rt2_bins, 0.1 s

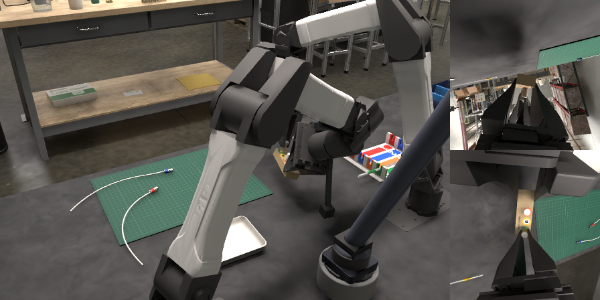R 323 -124 91, -12 32 -94, 1 95 33, 11. L 259 -96 57, 83 -6 -55, 31 88 37, 31. Camera -334 463 581, 73 -46 -51, -54 -84 -1

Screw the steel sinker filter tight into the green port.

0 128 128 128 135 141 92 226 128 128 128 128 128 128 183
